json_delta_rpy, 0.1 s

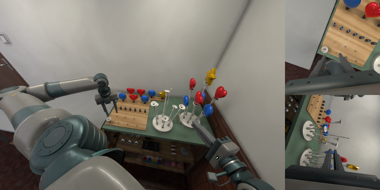R 499 86 240, 52 84 -12, 6 10 99, 9. L 273 552 128, 3 -2 -100, 93 -37 3, 54. Base. Head 46 38. Camera 112 65 651, 54 57 -62, 72 -69 0

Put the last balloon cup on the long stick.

{"right": {"grip": 0.08}, "left": {"position": {"x": -5.0, "y": 6.4, "z": -11.7}, "rotation": {"roll": -0.1, "pitch": 0.2, "yaw": -0.4}}}
